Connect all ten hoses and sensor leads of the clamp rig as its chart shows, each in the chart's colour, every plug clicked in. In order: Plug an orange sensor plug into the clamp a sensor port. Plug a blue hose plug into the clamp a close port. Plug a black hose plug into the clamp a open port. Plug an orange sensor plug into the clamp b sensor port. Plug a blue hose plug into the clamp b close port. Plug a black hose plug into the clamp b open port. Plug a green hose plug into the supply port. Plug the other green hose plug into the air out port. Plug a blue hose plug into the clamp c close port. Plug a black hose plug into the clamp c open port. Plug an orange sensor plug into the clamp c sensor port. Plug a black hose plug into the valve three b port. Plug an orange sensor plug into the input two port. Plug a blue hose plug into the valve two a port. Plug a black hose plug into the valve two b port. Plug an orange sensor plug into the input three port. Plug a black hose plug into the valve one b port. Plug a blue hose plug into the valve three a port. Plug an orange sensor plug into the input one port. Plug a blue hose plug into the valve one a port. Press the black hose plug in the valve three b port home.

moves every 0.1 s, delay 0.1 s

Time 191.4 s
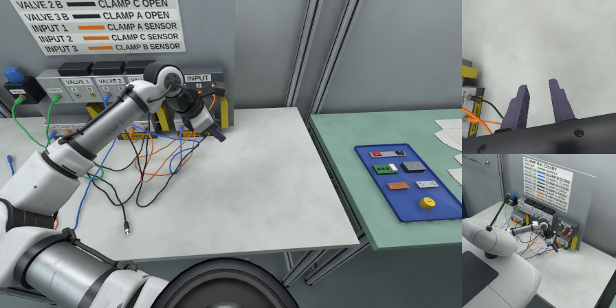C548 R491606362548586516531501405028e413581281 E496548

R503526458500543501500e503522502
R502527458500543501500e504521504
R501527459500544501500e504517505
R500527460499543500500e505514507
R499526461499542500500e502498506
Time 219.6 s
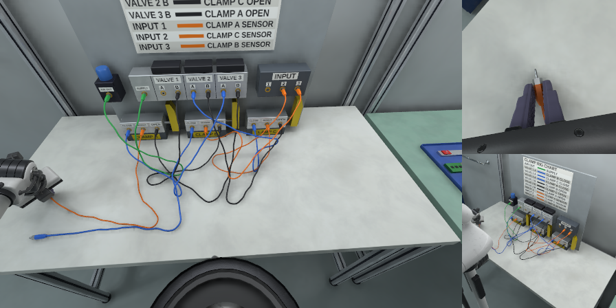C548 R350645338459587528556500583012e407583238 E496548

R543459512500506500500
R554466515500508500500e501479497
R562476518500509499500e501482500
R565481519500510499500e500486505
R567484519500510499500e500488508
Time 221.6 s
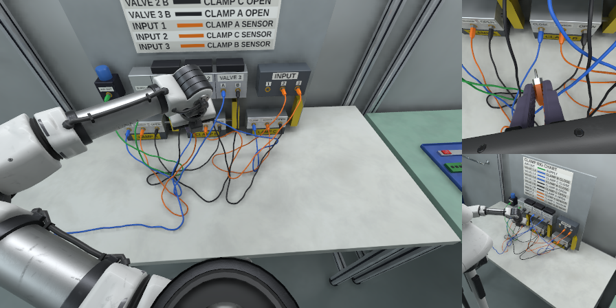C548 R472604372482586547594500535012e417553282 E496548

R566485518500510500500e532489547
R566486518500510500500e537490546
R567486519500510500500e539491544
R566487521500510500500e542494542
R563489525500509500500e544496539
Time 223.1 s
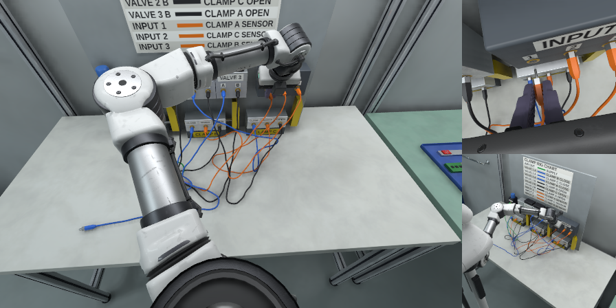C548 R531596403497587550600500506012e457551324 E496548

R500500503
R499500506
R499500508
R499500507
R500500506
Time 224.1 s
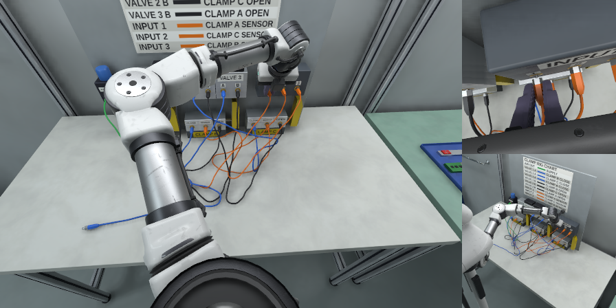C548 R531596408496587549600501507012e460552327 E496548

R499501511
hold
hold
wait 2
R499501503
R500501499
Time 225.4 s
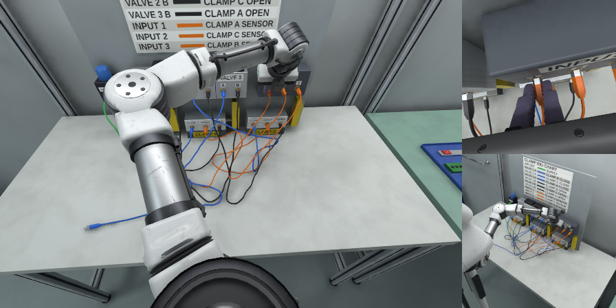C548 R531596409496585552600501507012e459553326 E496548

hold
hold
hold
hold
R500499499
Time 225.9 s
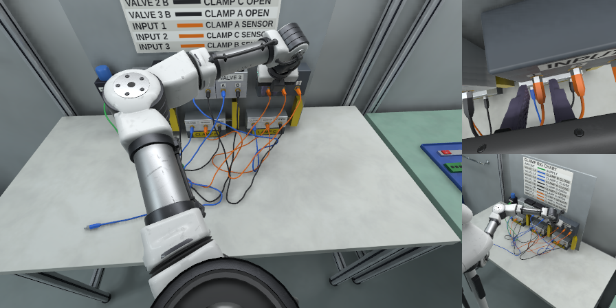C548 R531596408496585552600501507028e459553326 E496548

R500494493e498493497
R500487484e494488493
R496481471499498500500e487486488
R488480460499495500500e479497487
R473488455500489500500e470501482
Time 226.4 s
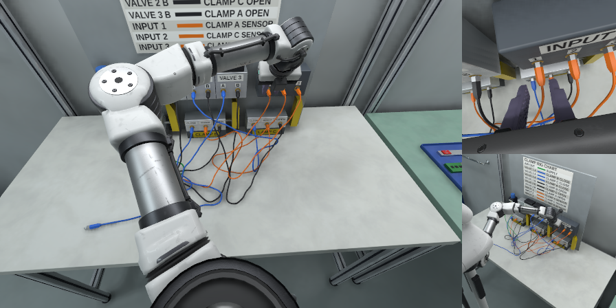C548 R530591400495586551600501509028e456549324 E496548

R459500455500484500500e465500477
R449511459499480500500e464498473
R445516462499478499500e465500471
R443521465499477500500e466503470
R443522466499478500500e468504469
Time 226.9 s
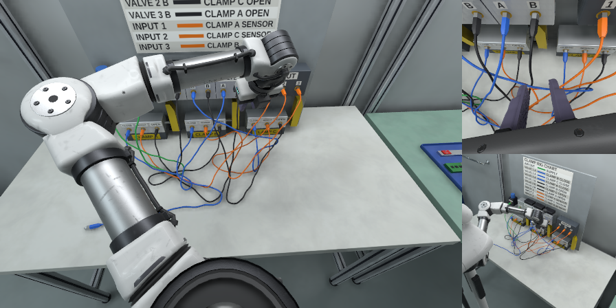C548 R508593380481586548593500538028e440549312 E496548

R444522466499478500500e469505468
R444522466499478500500e470506466
R444522465499477500500e472506464
R444522466499477500500e475500461
R444522465499478500500e478498459
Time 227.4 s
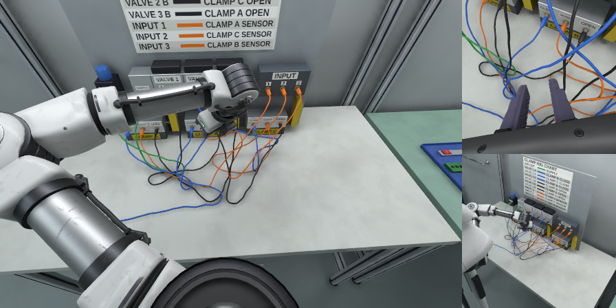C548 R480604363465586537572500569028e425551295 E496548

R445521465499478500500e479501459
R445521465499478500500e480506458
R445521466500478500500e482509457
R446522465500478500500e484510456
R446521465500478500500e487510457
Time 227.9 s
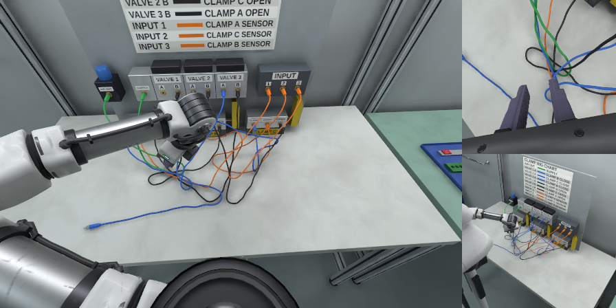C548 R452615346454586521541500591028e414553274 E496548

R447521465499479500500e489509457
R447522466499479500500e491511458
R447522466500478500500e494511459
R447522466500478500500e496509460
R449523466500479500500e498511464
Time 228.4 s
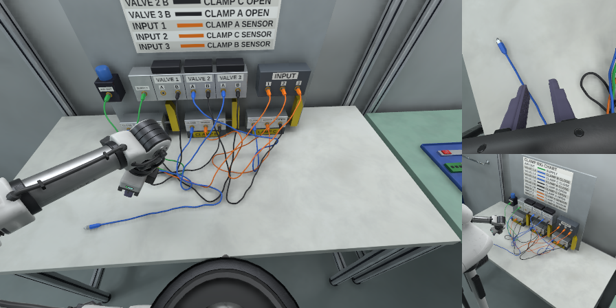C548 R425626328450586502504500600028e409558252 E496548

R452524468500480500500e499512469
R458524472500484500500e500512474
R465521478500489500500
R476518484500494500500
R484514490
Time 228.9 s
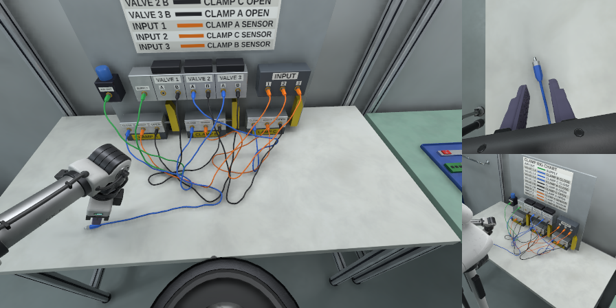C548 R404637314451587489477500597028e408564237 E496548

R492508495
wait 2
R500500500
hold
R498502500
R494507501
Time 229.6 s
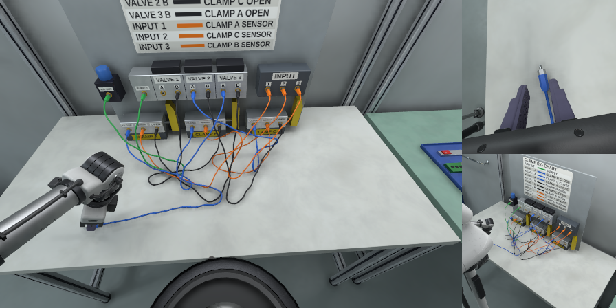C548 R400640312451587488476500597028e408566234 E496548

R491513502
R490517502
R492516501e499506503
R496513500500500500500
R498508499
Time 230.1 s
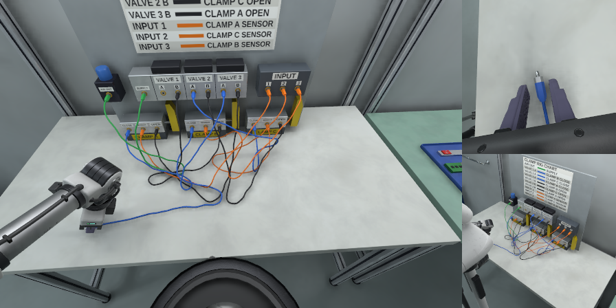C548 R397646313452587488476500597028e408570235 E496548

hold
R499501500
hold
R500500500500500500472
hold
hold
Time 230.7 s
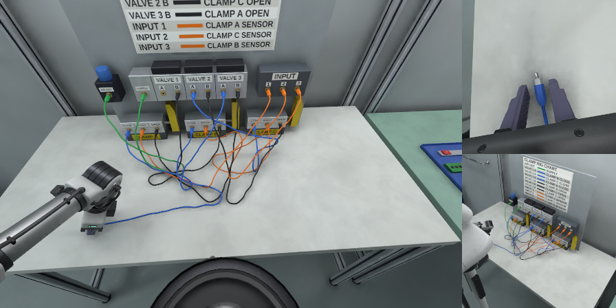C548 R396648313451587488476500597028e408571235 E496548

hold
hold
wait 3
R501490501
R502477504500501500500
R506462512500508500500e503477501
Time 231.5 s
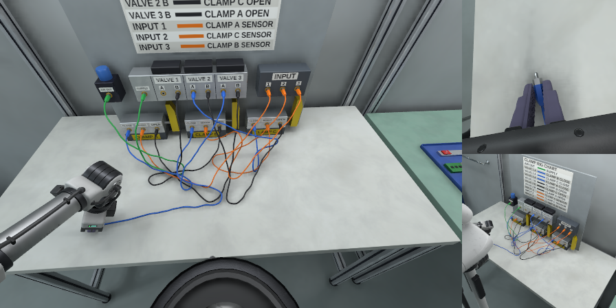C548 R396647313451587488476500597012e408570235 E496548

R511454522500518500500e504472502
R519451534500527500500e504472506
R526454544500532500500e503477512
R531460551500535500500e502482518
R533464554500535500500e501487522
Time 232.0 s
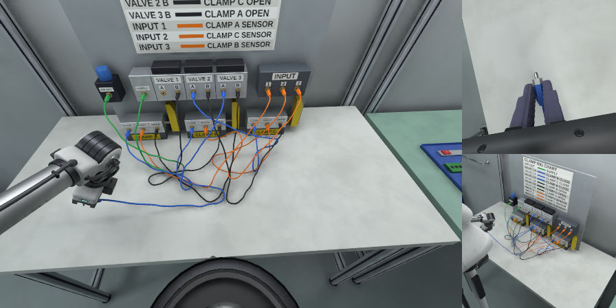C548 R404626326450587504509500600012e409558237 E496548

R534466555501535500500e501490524
R535468555501535500500e501493525
R536468555501536500500e501496526
R536468555500536500500e502497530
R536469555500535500500e502499533
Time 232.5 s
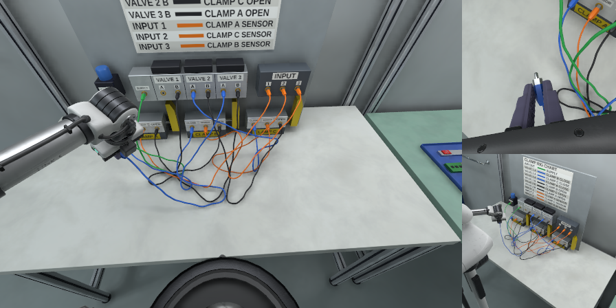C548 R421609353462587532565500576012e410553250 E496548

R535471556501535500500e503503536
R533475558501535500500e504506539
R529480558501534500500e507509544
R522489554500528500500e508511543
R513498548501520500500e509512539
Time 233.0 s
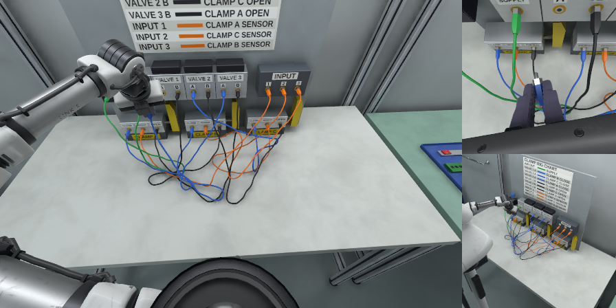C548 R438595381487587548597500526012e412554269 E496548

R505504537501511501500
R500507525
R499505513
R499503505500500500500
R499500500
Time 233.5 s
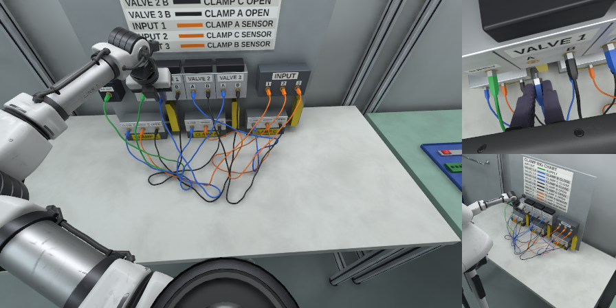C548 R442596398497587550600500507012e416558283 E496548

hold
hold
hold
R499500504
R499500508
R499501509
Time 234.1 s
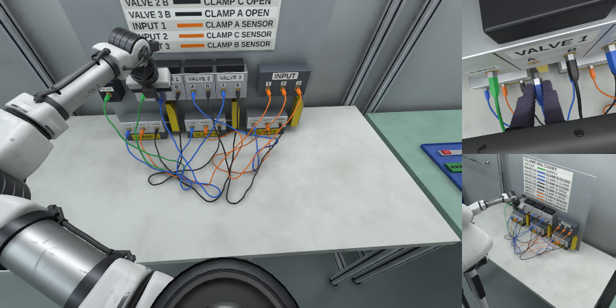C548 R441596399497587550600500507012e416559285 E496548

R500500508
R500500506
R499499506
R499500508
R499500510
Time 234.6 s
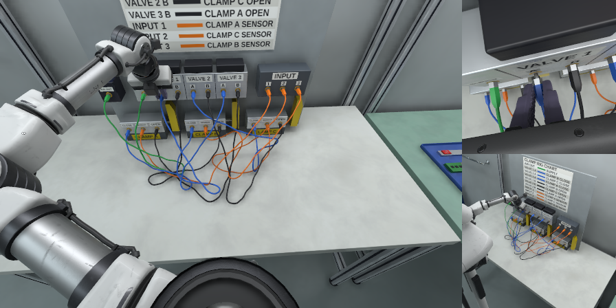C548 R441596402497587549600500506012e417559287 E496548

R498500512502499501500
R498501514503499501500
hold
hold
hold
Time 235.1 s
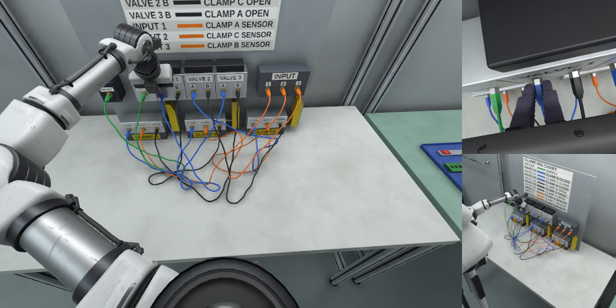C548 R441596405496587549600500507012e419560291 E496548

R499501504
R500501499e496498491
R500501498503500500500
hold
hold
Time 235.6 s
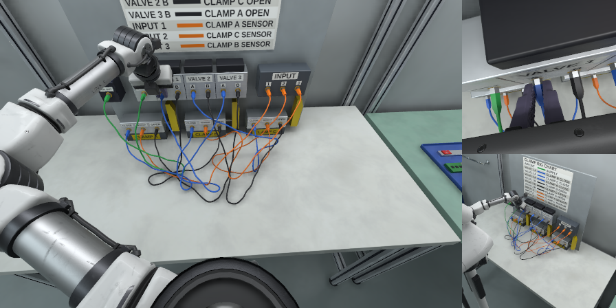C548 R441596404496586551600500507012e418559288 E496548

R500500499499500500516
hold
hold
R500500498500500500500
hold
hold
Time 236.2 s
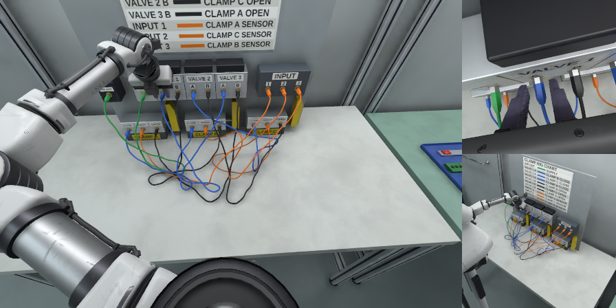C548 R441596403496586551600500507028e418559287 E496548

R500499499500500500495
R501492493
R503484485
R511474474
R522471467e497480480
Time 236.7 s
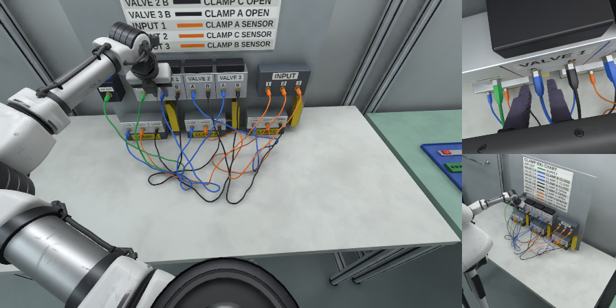C548 R442592399496586551600501507023e417558285 E496548

R541475470e502477488
R557484478499500499500e508478501
R567492488e513481515
R570497494e516493529
R571499499499501500500e519501539
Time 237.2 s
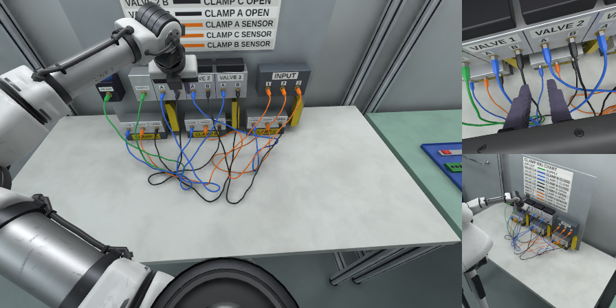C548 R466583388496586551600500507023e419548282 E496548

R570502502e524500542
R567504508499500500500e530495543
R563507514e533506547
R548511524e531514544
R531515531e526515535
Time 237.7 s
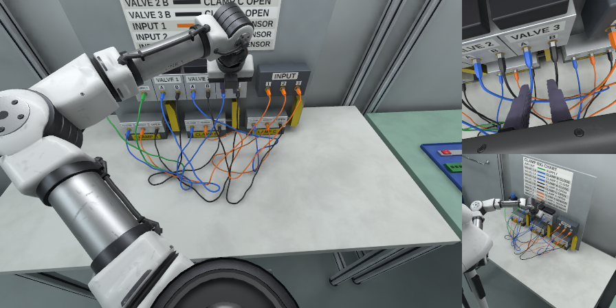C548 R500584392496587550600501507023e431548303 E496548

R513514530e518510522
R503511523e511507513
R498506513
hold
hold
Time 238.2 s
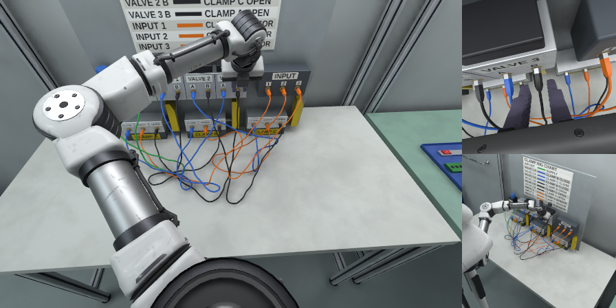C548 R505590403496587550600500507023e440553314 E496548

hold
R500500500
R500502502501500500500
R499506506503500500500
R499510509505500500500
R499513510506500500500
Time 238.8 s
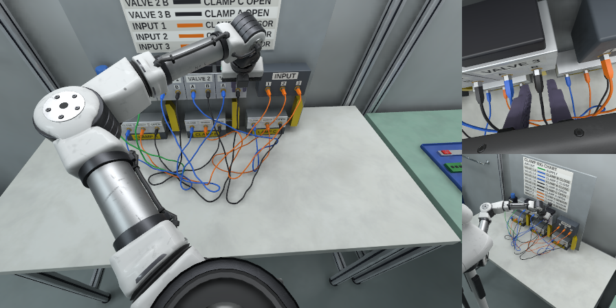C548 R505591404496586552600500507023e440553314 E496548

R499513508505500500500
R499510505
R500507502
hold
hold
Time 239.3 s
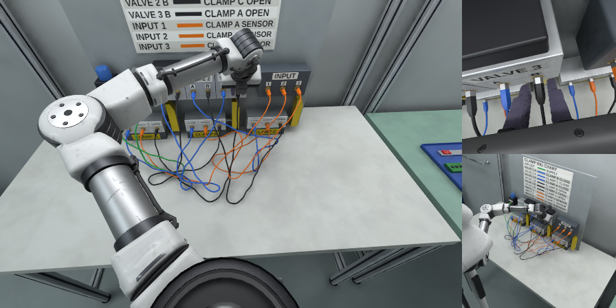C548 R504596407496582557600500507023e439557314 E496548

hold
R499500500500500500477
hold
hold
hold
hold
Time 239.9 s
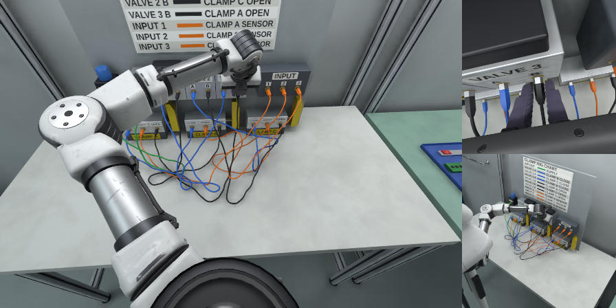C548 R504596407496582557600500507014e439557314 E496548

R500500500
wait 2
R500499501496500500500
R500498502492500500500
R500499507
R499500511e507497505
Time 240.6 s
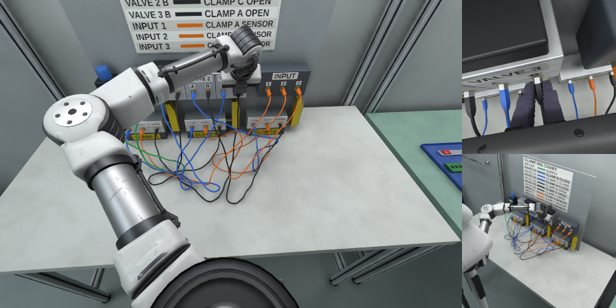C548 R504596407496586550600500507012e441557316 E496548

R499500511502500500500
hold
hold
R499501504
R499501499
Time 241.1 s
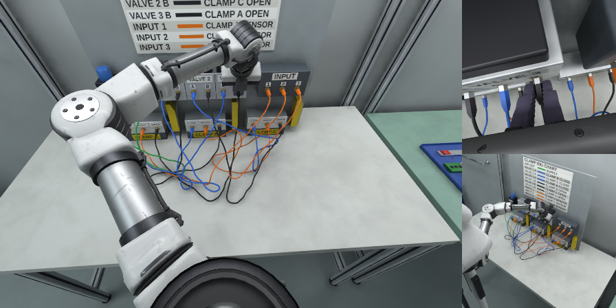C548 R505596408496587549600500507012e442556317 E496548

R499501498
hold
R500500499
hold
hold
R499500499500500501516
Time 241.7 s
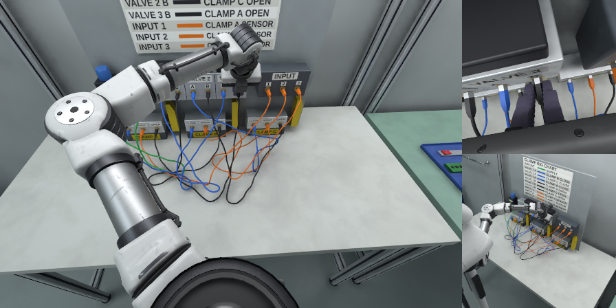C548 R505596407497586552600500507012e440557315 E496548

hold
hold
hold
hold
R501500500
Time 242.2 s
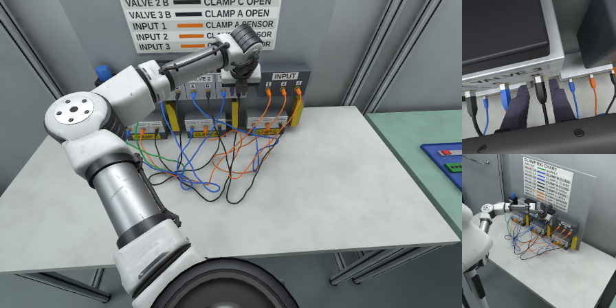C548 R504596407496585552600501507028e440556315 E496548

R501497496
R501492490
R500484480
R500477470e489485484
R496473461501499499500e484482477
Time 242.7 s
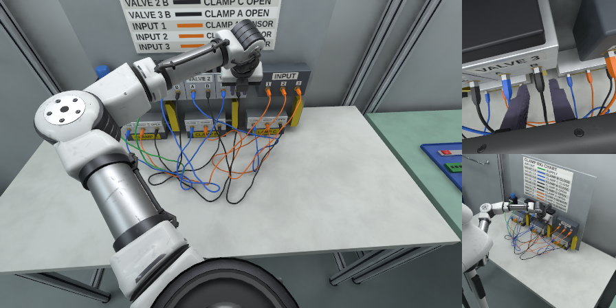C548 R505592401496585552600501507028e439555314 E496548

R490472454502498499500e479483470
R483473450502498500500e474486464
R479475449502498500500e474489461
R477478450502498500531e474492458
R476481451502498500500e475496457
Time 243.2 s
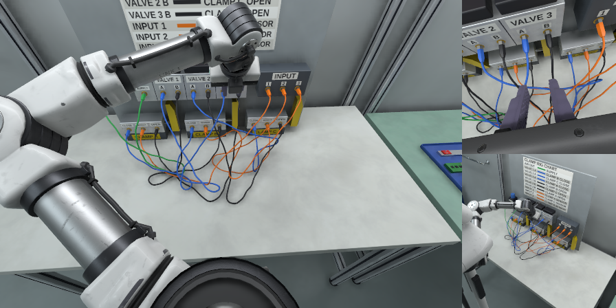C548 R498579378495583555600500510028e428547298 E496548

R477483456e479498460
R480486462501499500500
R485489470
R489492478500499500500
R493495487
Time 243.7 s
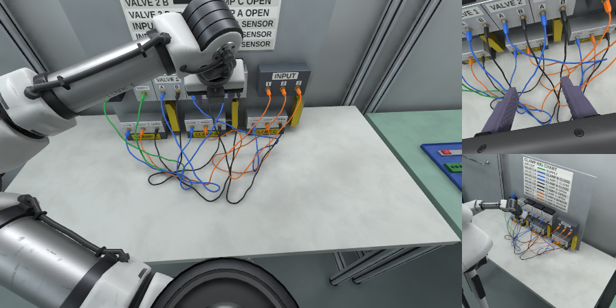C548 R488571358493582557599500511059e417547278 E496548

R496498494
hold
hold
hold
hold
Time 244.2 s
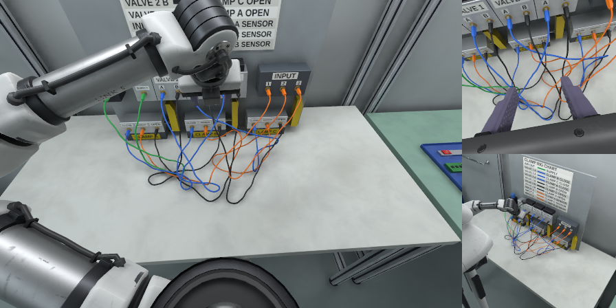C548 R487571356493582557599500512059e417547276 E496548

hold
hold
hold
hold
hold
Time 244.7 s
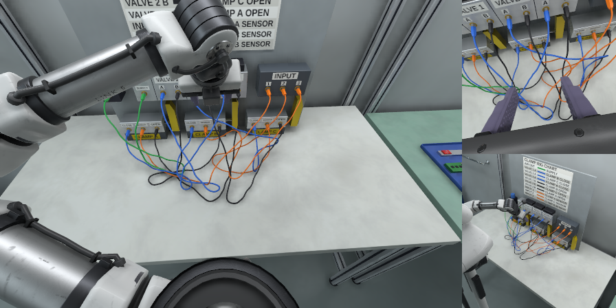C548 R487571357493582557599500512059e417547277 E496548

done
